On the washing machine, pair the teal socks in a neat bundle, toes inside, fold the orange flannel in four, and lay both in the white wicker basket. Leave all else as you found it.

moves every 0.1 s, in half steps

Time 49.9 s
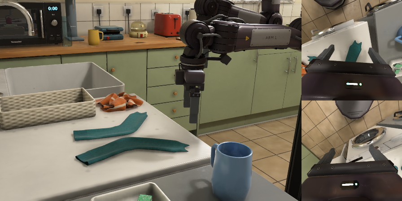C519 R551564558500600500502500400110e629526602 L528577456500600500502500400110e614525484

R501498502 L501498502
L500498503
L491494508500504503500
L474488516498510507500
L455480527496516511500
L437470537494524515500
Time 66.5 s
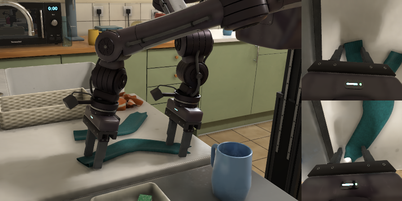C519 R518599445485599495458498591056e515499513 L464599428479597491451497587056e545502415

L506506498499500498495
R501506502499500498495
L506506498497498500495
R503506500497500500495
L506506498497500497495
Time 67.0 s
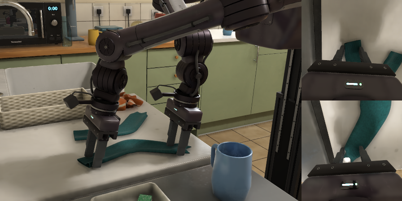C519 R518599445484599496458497591046e515499513 L464599428478597491451497587042e545502415

R503506500499500498495
L506506498499500498495
R504506499499500498495
L506506498499500498495
R504506499497500500495
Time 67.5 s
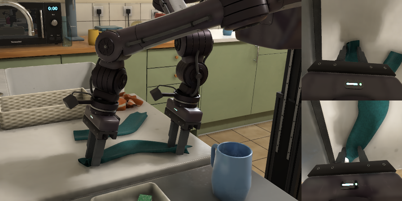C519 R518599445485599496458497591037e515499513 L464599428479597491451497587032e545502415

R503506500 L506506498499500498495
R503506500499500498495
L506506498499500498495
R502506499499500498495
L506506498499500498495
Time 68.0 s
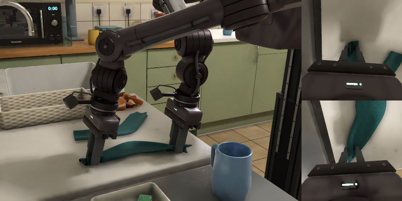C519 R518599445485599496458497591022e515499513 L464599428479597491451497587018e545502415

R503506500497502500495
R503506500 L506506498499500498495
R504506499499500498495
L506506498499500498496
R503506500499500498496
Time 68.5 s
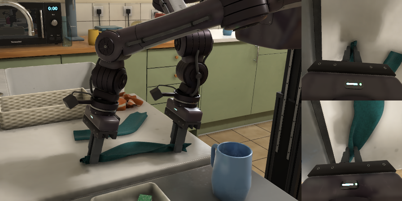C519 R518599445485599496459497591009e515499513 L464599428479597491451497587009e545502415

R503506500 L506508498499500498497
R503506500499500498497
L506508498499500498497
R503506500499500498497
hold
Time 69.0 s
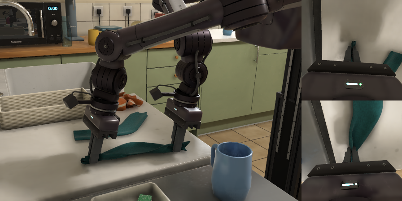C519 R518599445485599495458498591003e515499513 L464599428479597491451497587004e545502415

hold
hold
L506508498499500498505
R503506500500500500505
hold
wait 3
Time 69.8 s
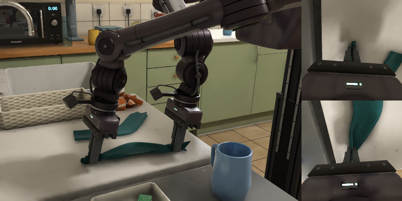C519 R518599445485599495458498591004e515499513 L464599428479597491451498587004e545502415

hold
hold
R501506502500500500540 L506508498499500498540
R501506502500500500540 L506508498499500498540
R501506504500500500540 L506508498499500498540
R501506504500500500540 L506506500499500498540
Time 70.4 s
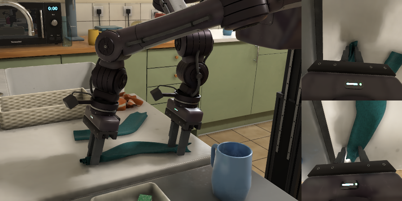C519 R518599444485599495458498591047e515499513 L465599427479597490451498587023e545502415

L504506505500500500540
L504506505500500500534
L504506502
hold
hold
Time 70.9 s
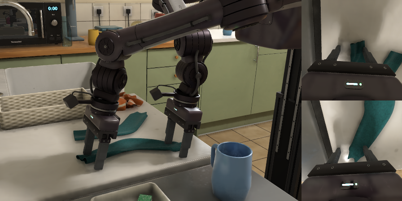C519 R518599445485599496458498591072e515499513 L464599428479597491451498587071e545502415

hold
R502498499 L506500498
R502488499 L506488498
R503468500500502500480 L506468498499500498481
R504448502 L503448500
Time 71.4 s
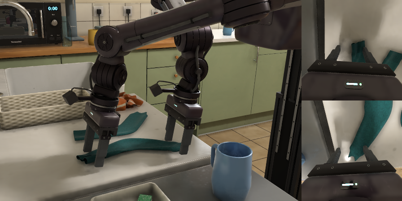C519 R518597444485599496459498591072e514498513 L465597427479597490451498587071e545500414

R504448505498500501464 L504444505500500500464
R501458504 L504456505
R500474503 L503474503
L501490502
R501498502
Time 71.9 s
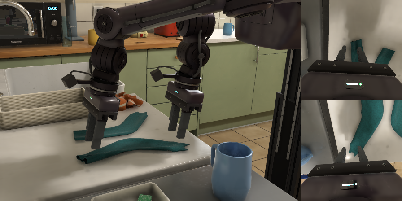C519 R518587445485599495459498591036e513493515 L465587428479597491451498587035e546495411

hold
hold
hold
L503498503
hold
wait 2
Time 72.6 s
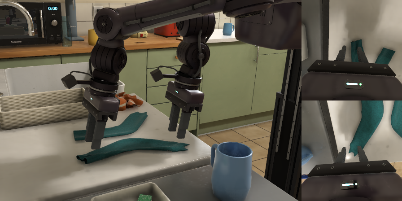C519 R518587445485599495459498591036e513493515 L465587428480597491451498587035e546495412

R503514503 L501514504
R503530503 L501530504
R501544502 L501542504
R501548502 L501548504
R501540502 L501540504
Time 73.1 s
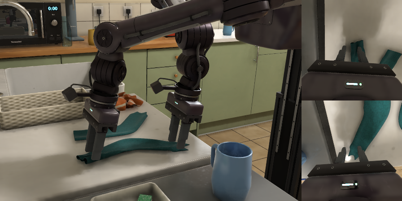C519 R518596445485599495459498591036e514498513 L464596428480597491451498587035e545500414

R501526502 L503524503
R503510503 L503510503
R503502503
R500504503499500498495 L504504502500500500495
hold
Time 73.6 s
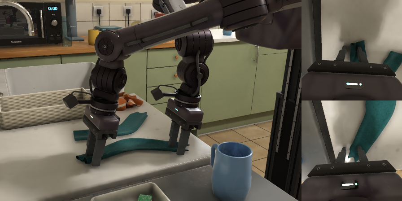C519 R518599445484599495459498591036e515500513 L464599428479597491451498587035e545502415

L504504502499500498500
hold
R501504502500500500495 L504504499499500498495
hold
R503504500499500498495 L504504499499500498495
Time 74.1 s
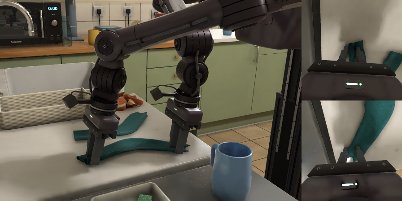C519 R518599445485599496459497591027e515500513 L464599429479597491451498587025e544502416

hold
R501504502497500500495 L506504500499500498495
hold
R501504502500500500495 L504504499500500500495
hold
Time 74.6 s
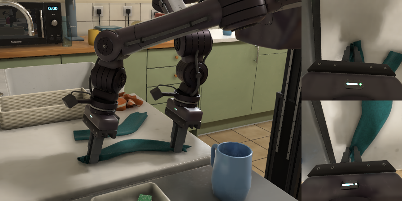C519 R518599445485599495458498591012e515500513 L464599429479597491451498587011e544502416

R503504500500500500497 L506504498499498498497
hold
R501504502499500498497 L506504500499500498497
hold
R503504500498500501497
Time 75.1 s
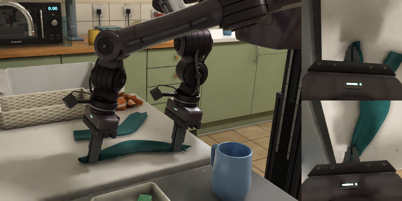C519 R518599445485599495458498591004e515500513 L464599429479597491451498587003e544502416

hold
hold
R501504502
hold
R501504502499500498505
hold
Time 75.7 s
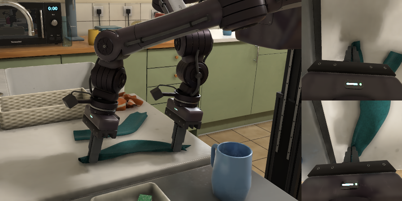C519 R518599445485599495458498591002e514500513 L464599429479597491451498587003e544502416

hold
hold
hold
hold
hold
R503488503 L507490499
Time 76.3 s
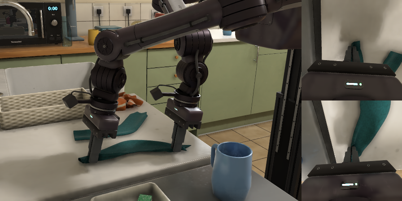C519 R518599445485599495458498591003e514500513 L464599428480597491451498587003e544502416

R505470506499498498500 L512472498497498500500
R509446514495494497500 L519444497494494500500
R514428522492490496500e471456543 L529424497492492499500
R520422533491484495500 L540420495489490499500
R525424539486480493500 L550424494486488499500
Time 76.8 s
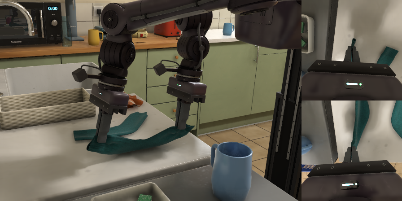C519 R522583450489599487449506586003e508491523 L471582427480596482445504583003e547494408

R526430541482478491500e477484548 L555430491482484497500e507450489
R526436543482478491500e472476588 L556434489482484497500e503432500
R522450539484480493500 L548448491485486497500e502438506
R516464526488486495500 L535464495489490499500e499460508
R510482512 L519482497494494500500e496482508
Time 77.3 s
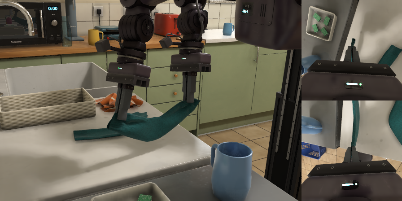C519 R527569459498596472437520575002e502485543 L483569424484593468436515575003e550479406

L507494496e495496507
Le495500507
hold
hold
hold
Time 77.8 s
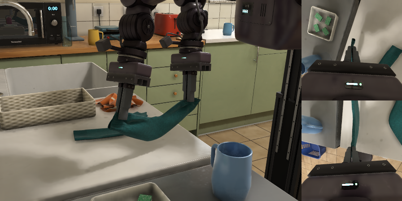C519 R527569458498596473437520575002e502484544 L483568424484593468435515575003e550478406

hold
B500498501
L503500500 B501489506
B503475512
B504461519
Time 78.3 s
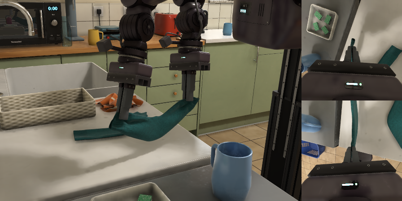C519 R527569460498596473435519574002e499484546 L483569425485593468434514574003e550478410

B505451523
B506446525
B507446525
B506450524
B505458521
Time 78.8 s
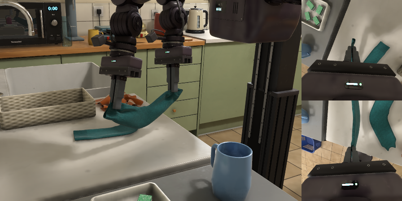C519 R517569482502596472429521567002e484484561 L477569442488593466427515567003e546478430

B504470516
B502484508
hold
hold
hold
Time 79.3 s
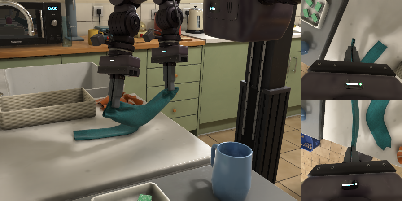C519 R516569484502596473427520565002e479484565 L477569444489593466426515565003e545478436

hold
hold
hold
hold
hold
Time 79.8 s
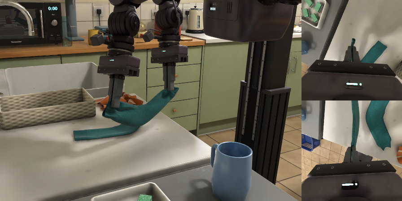C519 R515569485502596473427520565002e479484565 L477569444489593466426515565003e545478436

hold
hold
hold
hold
R495512507499500498500 L495512507497500500500e486498517
R489526512495500497500 L489526512496502498500e472502532
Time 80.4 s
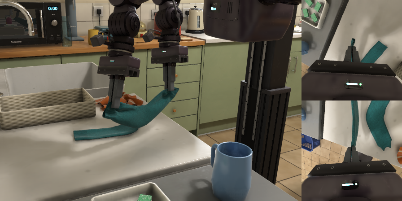C519 R515570485502596473427520565002e478485566 L476570444489593465426516565003e544478437

R478542521493500495500 L478540521495502497500e461520543
R471552527492502494500 L471550527492504496500e454536554
R463550536489504493500 L461548538489508496500e453536568
R455540543488506492500 L455536543487512497500
R453532547488508492500 L453528547489514499500
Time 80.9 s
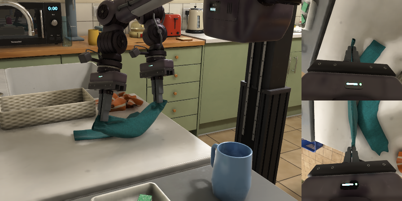C519 R506582492507593465431530565002e476494583 L467582452490590458431524568003e533485453

R453528547488508492500 L455528546487514500500
R458530543489508493500 L458530543487512500500
R461532538489508493500 L460532539490512501500
R466536531491506495500 L466536531490510501500e489566577
R472538526493504498500 L474536525493508501500e495572569
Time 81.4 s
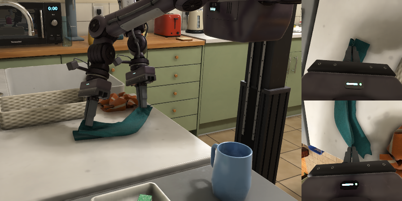C519 R494591504510588454438541566002e478500603 L455591464485586451439531573003e526498474

R481532518496502498500 L486532517e499560561
R491522511499502498500 L492520509497502500500e507542549
R495508504 L500508503
R501502502
hold
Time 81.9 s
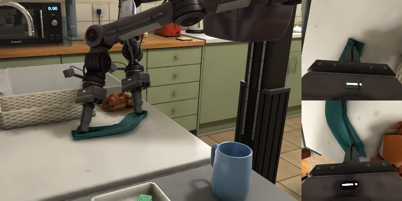C519 R491597507510588453439543566002e479502607 L451596467485585449440533573003e527506484

L507498499
hold
hold
R503498497 L509498498
R505498496 L510496497
L509496495
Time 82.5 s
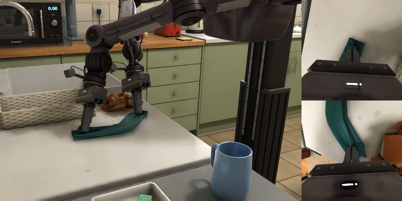C519 R491597507510588453439543567002e479502606 L452596466485585449440533573003e527506482

hold
hold
R502496499 L506494500
R502494499500500500516 L506492500500502500516
hold
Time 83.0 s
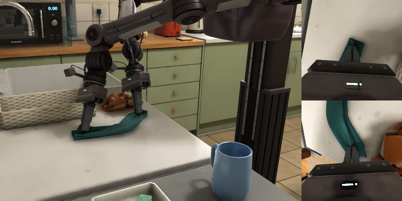C519 R491596506510588453439543567002e479502606 L452596466484585449441533573003e527505481

hold
L506498498
hold
hold
R503498500
Le504514499
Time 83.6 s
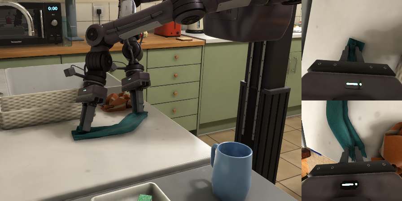C519 R491596506510588453439543567018e479502606 L452595466484585449441533574019e527505481

Le506520492
Le506520492
Le506520495
Le506522495
Le506520492
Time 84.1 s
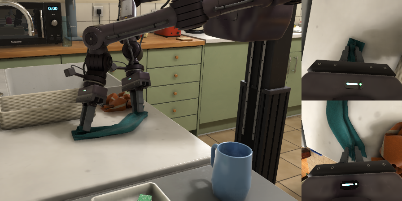C519 R491596506510588453439543567018e479501606 L452595466484585449441533574019e528510477

Le508522488
Le508520488
Le509524489
Le511526488
Le514528488
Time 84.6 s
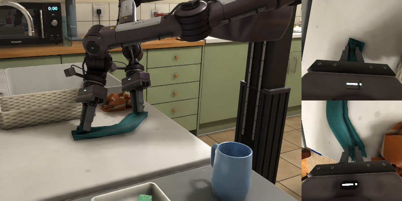C519 R491596506510588453439543567018e479502606 L452595466484585449441533574019e531516472

Le515530490
Le517532489
Le518534490
Le519532492
Le520532493
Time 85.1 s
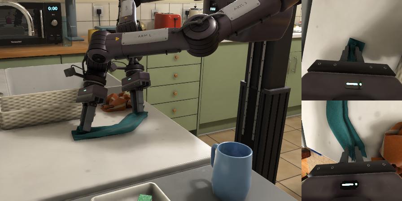C519 R491596506510588453439543567018e479502606 L452595466485585449441533574019e536525469

Le520532496
Le520530496
Le520528499
R497498503 L498498504
R489498512 L491496511e492494515
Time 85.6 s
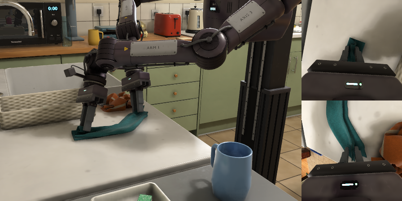C519 R490596507510588453439543567018e479501607 L452596466485585449441534573019e541533468

R480486520 L480484520
R474464525 L476464528
R477448522 L478448524
R487448516e504470520 L487448516
R495462507 L497462505
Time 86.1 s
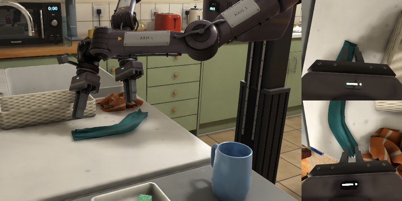C519 R484587513510587453439543566018e481496614 L446586472484585449441534574019e537528473

L502480499
R503496497
hold
hold
hold
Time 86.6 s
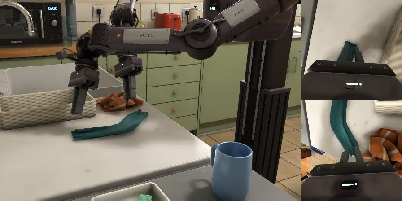C519 R484585512510588453439543567018e481494614 L445584472484585449441533574019e537528474

hold
L503498500
hold
hold
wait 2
L500494497500500503500
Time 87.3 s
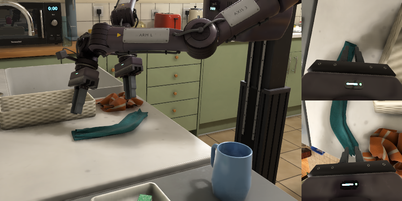C519 R484585513510588453439543567018e481494614 L445584472484585449441533574019e536527474

L494486492498500507500
L488478486493502511500
L483470483492502515500
L479462481490504519500
L475456479487508522500
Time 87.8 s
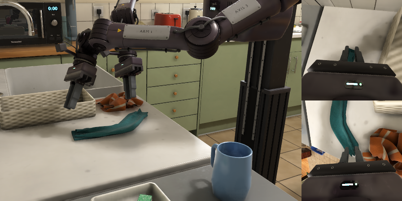C519 R484585513510588453439543567018e481494614 L440578469474579445439531573019e537526469

L475456479485510523500
L476458484485510526500
L480460488485514526500e499472462
L487468490485518523500e501468457
L495480491487520519500e505468454
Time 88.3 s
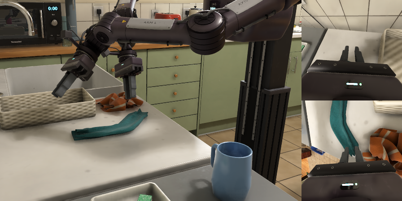C519 R484585513510588453439543567018e481495614 L434567465450562439441528576019e537521458

L505492488490522516500e510464447
L511498475497526513500e514448436
L520500455507526505500e521432428
L533498436517520496500e529422423
L550496426525514487500e539418431
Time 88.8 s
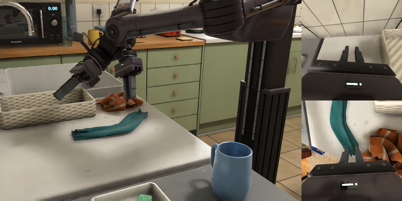C519 R484585513510588453439543566018e481495614 L437567456434558453457522588019e543505439

L569498421529504478500e543418436
L592500420531496474500e550418445
L612500422532488470500e555422451
L629500426535480468500e561432457
L640498437537472466500e564440464
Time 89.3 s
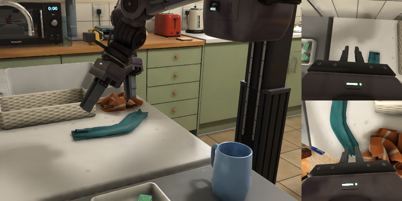C519 R484585512510588453439543567018e481495614 L463567434453583471455506589019e559484423

L648496452537468466500e566448470
L650494468537464466500e566458476
L646490484537462466500e561464483
L636486498535462468500e559470487
L626484510534464472500e555478491
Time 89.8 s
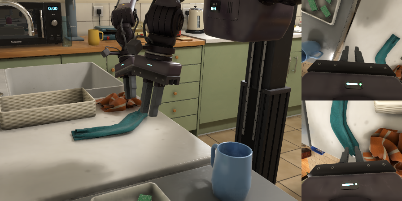C519 R484585512510588453439543567018e481495614 L499566426485598491430496571019e580472416

L610484520531466474500e549484493
L594482525528470477500e539488496
L579482525525474479500e531492497
L563484525521480482500e524496498
L546486524517484486500e517498499
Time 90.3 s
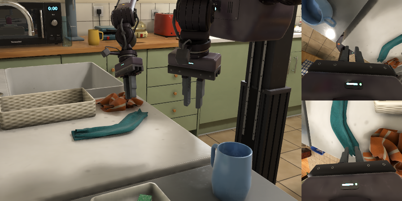C519 R484585512510588453439543567018e481494614 L527562432507598518411498546019e593469414

L533488517509490489500e510498499
L516492510506494495500e498498501
L507496505
hold
hold
hold
